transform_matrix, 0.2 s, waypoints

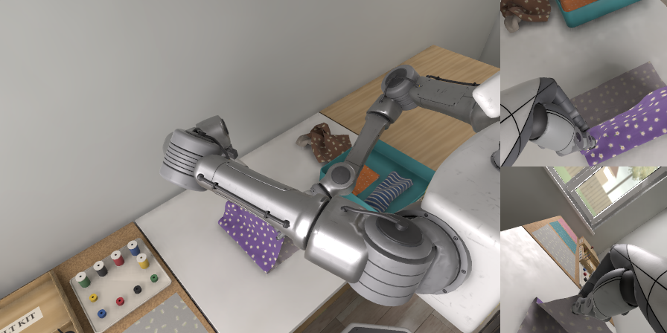R 428 141 914, 29 42 -86, -5 91 42, 0, tips 17 43 136, 18 55 136, 7 48 67, -11 46 60. L 627 156 915, -28 46 -84, -5 87 49, 0, tips 17 -42 136, 18 -56 136, 7 -48 68, -12 -47 60. Base. Camera -22 549 1783, 58 -41 -70, -62 -79 -5
right matrix: -0.957 -0.048 0.286 0.428 0.079 0.906 0.415 0.141 -0.279 0.420 -0.863 0.914; gripper: 0.000; thumb: 0.017 0.043 0.136; index: 0.018 0.055 0.136; middle: 0.007 0.048 0.067; ring: -0.011 0.046 0.060
left matrix: -0.957 -0.049 -0.285 0.627 -0.182 0.868 0.462 0.156 0.225 0.494 -0.840 0.915; gripper: 0.000; thumb: 0.017 -0.042 0.136; index: 0.018 -0.056 0.136; middle: 0.007 -0.048 0.068; ring: -0.012 -0.047 0.060
base: 0.000 0.000 0.000

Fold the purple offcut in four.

right matrix: -0.957 -0.049 0.286 0.430 0.079 0.905 0.419 0.127 -0.279 0.423 -0.862 0.904; thumb: 0.020 0.065 0.128; index: 0.022 0.036 0.127; ring: -0.011 0.045 0.061
left matrix: -0.958 -0.048 -0.284 0.628 -0.178 0.875 0.451 0.142 0.226 0.482 -0.846 0.905; thumb: 0.020 -0.064 0.127; index: 0.022 -0.037 0.128; ring: -0.011 -0.046 0.060
